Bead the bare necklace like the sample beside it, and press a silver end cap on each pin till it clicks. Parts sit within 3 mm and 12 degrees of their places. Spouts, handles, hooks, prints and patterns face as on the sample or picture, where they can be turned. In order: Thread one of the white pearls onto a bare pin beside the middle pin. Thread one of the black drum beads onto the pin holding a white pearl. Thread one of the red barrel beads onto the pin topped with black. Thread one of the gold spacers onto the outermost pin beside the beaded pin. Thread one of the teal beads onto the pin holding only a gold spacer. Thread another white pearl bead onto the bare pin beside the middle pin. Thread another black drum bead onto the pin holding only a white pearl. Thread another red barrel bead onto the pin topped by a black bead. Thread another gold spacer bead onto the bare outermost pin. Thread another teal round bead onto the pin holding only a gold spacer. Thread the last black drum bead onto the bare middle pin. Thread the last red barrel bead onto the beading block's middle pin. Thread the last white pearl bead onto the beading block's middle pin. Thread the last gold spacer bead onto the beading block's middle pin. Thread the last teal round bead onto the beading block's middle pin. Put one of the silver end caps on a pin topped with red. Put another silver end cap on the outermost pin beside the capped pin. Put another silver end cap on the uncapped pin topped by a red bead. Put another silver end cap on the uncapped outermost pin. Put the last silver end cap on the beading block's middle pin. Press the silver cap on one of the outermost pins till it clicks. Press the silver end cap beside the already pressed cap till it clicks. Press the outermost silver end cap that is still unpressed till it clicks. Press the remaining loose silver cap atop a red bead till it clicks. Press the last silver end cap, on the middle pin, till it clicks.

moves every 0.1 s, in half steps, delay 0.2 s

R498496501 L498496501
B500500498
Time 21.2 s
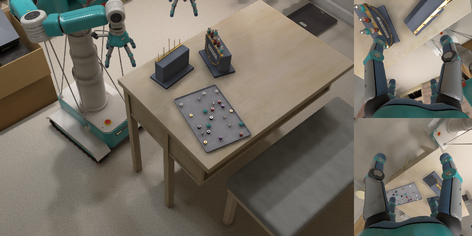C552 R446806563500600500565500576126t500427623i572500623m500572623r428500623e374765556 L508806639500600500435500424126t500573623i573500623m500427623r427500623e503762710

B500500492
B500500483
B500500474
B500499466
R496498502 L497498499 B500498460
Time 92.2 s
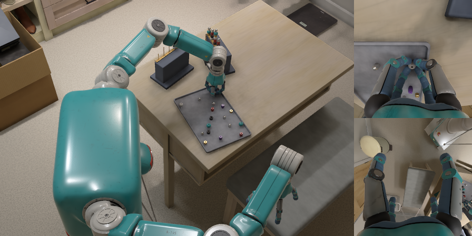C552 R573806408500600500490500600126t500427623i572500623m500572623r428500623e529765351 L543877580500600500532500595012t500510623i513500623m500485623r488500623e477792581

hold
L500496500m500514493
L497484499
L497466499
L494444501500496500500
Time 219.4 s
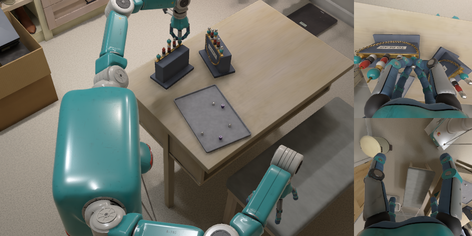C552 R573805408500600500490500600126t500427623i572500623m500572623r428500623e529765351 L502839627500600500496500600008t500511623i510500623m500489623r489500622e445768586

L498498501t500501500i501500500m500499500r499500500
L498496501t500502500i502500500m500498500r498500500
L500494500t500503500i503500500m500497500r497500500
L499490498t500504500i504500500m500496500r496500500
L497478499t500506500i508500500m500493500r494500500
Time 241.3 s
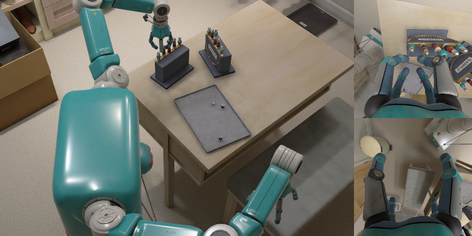C552 R573805408500600500490500600126t500427623i572500623m500572623r428500623e529765351 L485827599500600500496500600027t500520623i520500624m500480623r480500623e420751576

L583520446500502500500
L581528447
L579534447
L579538447
L576542449500502500500
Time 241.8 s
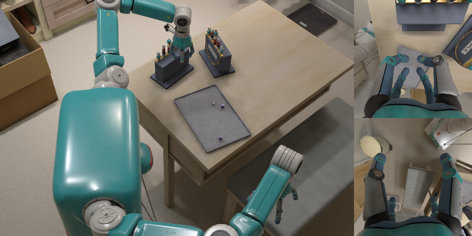C552 R573805408500600500491500600126t500427623i572500623m500572623r428500623e529765351 L507831584500600500498500600028t500520623i520500624m500480623r480500623e437760584

L572548451
L571554454499502498500e582550497
L568560457e575546491
L561568460
L552574465502502499500
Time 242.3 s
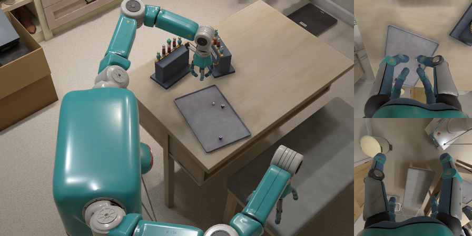C552 R573805408500600500491500600126t500427623i572500623m500572623r428500623e529765351 L528844571499600500499500600028t500520623i520500624m500480623r480500623e459775586

L536572474
L521564484500502500500
L510544493
L504524498
L500510500
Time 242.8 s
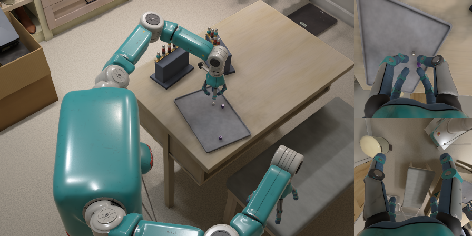C552 R574806408500600500491500600126t500427623i572500623m500572623r428500623e529765351 L541863563499600500500500600028t500520623i520500624m500480623r480500623e474788582

hold
hold
hold
hold
L497518499t500498499i496500499m500502499r503500499
L497538499t500494498i491500496m500507497r508500497
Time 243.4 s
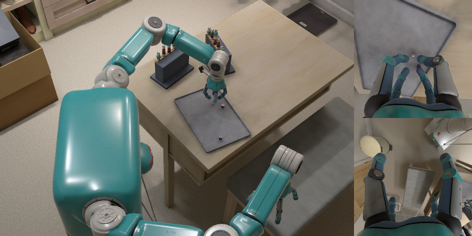C552 R573805408500600500491500600126t500427623i572500623m500572623r428500623e529765351 L541867563500600500500500600028t500520623i520500624m500480623r480500623e475790581

L497540499t500499500i497500499m500501500r502500499
L498530501t500497499i495500498m500505498r505500498
L498520501t500501501i503500502m500499502r498500502
L497514499t500499500i499500500m500501500r501500500
Lt500495498i494500497m500506497r506500497
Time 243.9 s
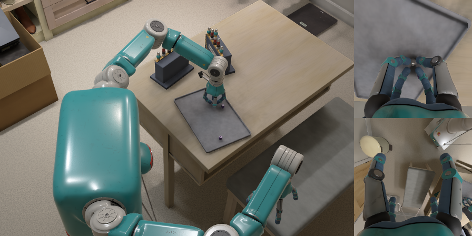C552 R573805408500600500490500600126t500427623i572500623m500572623r428500623e529765351 L541876563500600500500500600019t500517622i514500622m500484622r485500622e477795581

Lt500501501i502500501m500499501r498500501
Lt500502501i504500502
hold
hold
L500498500t500496500i496500500m500505500r505500500
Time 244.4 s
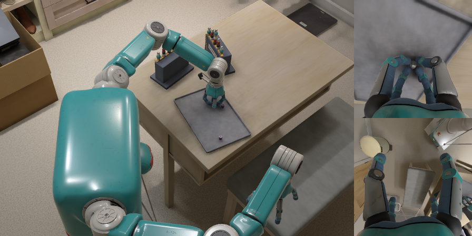C552 R573805408500600500490500600126t500427623i572500623m500572623r428500623e529765351 L541877563500600500500500600020t500517623i516500623m500484623r483500623e477795580

L500500500i495500500r505500500
Lt500495500i495500500m500505500r505500500
Lt500496500i495500500m500505500r506500500
Lt500496500i495500500m500505500r506500500
Lt500499500i498500499m500502499r502500499
Lt500496498i493500496m500507496r506500496
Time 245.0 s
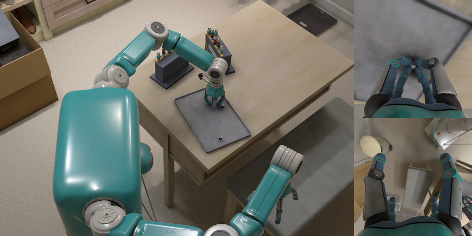C552 R573805408500600500490500600126t500427623i572500623m500572623r428500623e529765351 L541877563500600500500500600011t500512623i512500624m500488624r488500624e477795580

Lt500493496i488500493m500512493r511500493
Lt500491495i486500492m500514492r514500492
hold
Li487500493r513500493
L498494501m500512493
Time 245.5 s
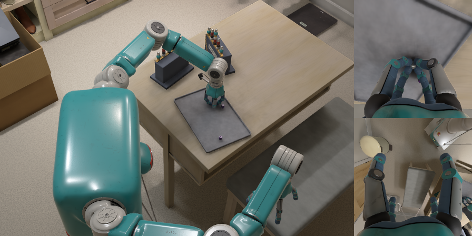C552 R573805408500600500490500600126t500427623i572500623m500572623r428500623e529765351 L541877563500600500500500600008t500511623i511500623m500489623r489500623e477795580

L498482501
L498464501
L495442503
L488424508
L475412523500498500500
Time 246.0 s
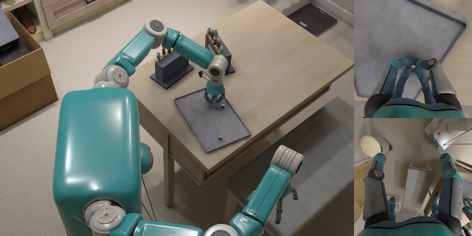C552 R574806408500600500490500600126t500427623i572500623m500572623r428500623e529765351 L541871563500600500500500600008t500511623i511500623m500490623r489500623e476792581

L461406538
L450410550
L445418557
L438426562500498500500
L436432565
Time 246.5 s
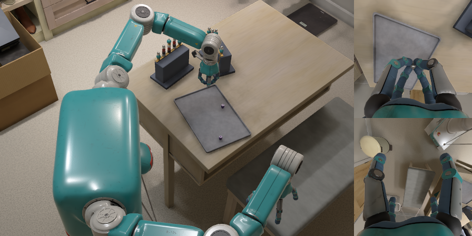C552 R573805408500600500490500600126t500427623i572500623m500572623r428500623e529765351 L532850572500600500499500600008t500511623i511500623m500490623r489500623e465780585

L432436567
L432440567
L431444570500498500500
L430448572
L429452575
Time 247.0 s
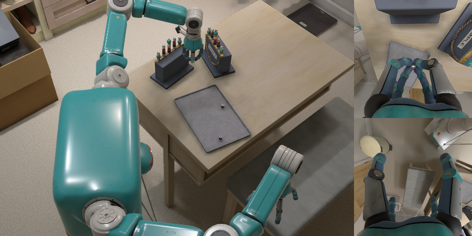C552 R573805408500600500490500600126t500427623i572500623m500572623r428500623e529765351 L515832590500600500498500600008t500511623i511500623m500490623r489500623e445766586

L428456573501498502500
L435462568
L444472559500498500500e469488490
L457482545
L470490530500498500500
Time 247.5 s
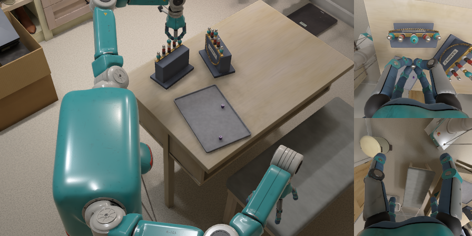C552 R573805408500600500490500600126t500427623i572500623m500572623r428500623e529765351 L495821610500600500496500600008t500511623i511500623m500490623r489500623e430756581

L482498517
L493500508
L496500502
hold
hold
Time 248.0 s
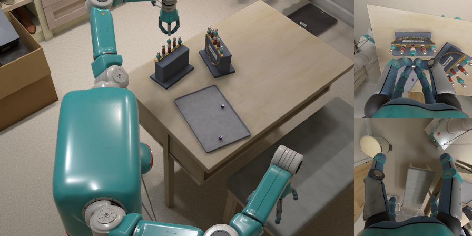C552 R573805408500600500490500600126t500427623i572500623m500572623r428500623e529765351 L491820615500600500496500600008t500511623i511500623m500490623r489500623e428756580

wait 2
L500516500
L497532499
L497530499
L500518500t500491495i487501493m500511494r512501493
L500512500
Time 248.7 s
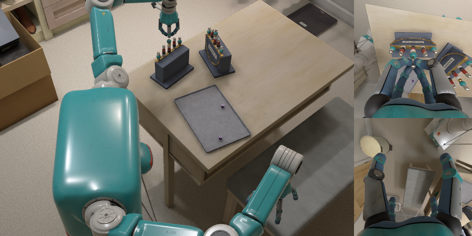C552 R573805408500600500491500600126t500427623i572500623m500572623r428500623e529765351 L491825615500600500496500600008t500511623i511500623m500490623r489500623e429756581

L500510500
L497506499
L497502499
hold
hold
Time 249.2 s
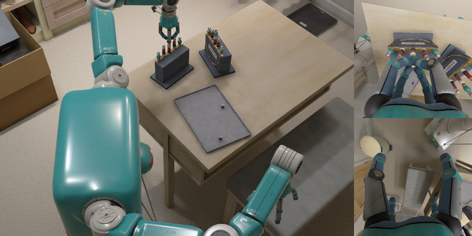C552 R573805408500600500490500600126t500427623i572500623m500572623r428500623e529765351 L491828615500600500496500600008t500511623i511500623m500489623r489500623e429756581

L499500498t500495498i493501497m500506497r506501497
Lt500501500i499500500m500501500r501500500
Lt500502500i502500500m500499500r499500500
L500498500t500502500i503500500m500497500r497500500
L498496501t500503500i504500500m500496500r496500500
L498490501t500507500i508500500m500492500r493500500
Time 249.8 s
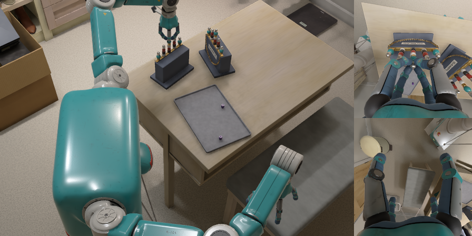C552 R573805408500600500490500600126t500427623i572500623m500572623r428500623e529765351 L491828615500600500496500600011t500513623i512500623m500489623r488500623e429756581

L498478501
L498468501r495500500
L498458501i502500500
L498454501
L500464500m500499500
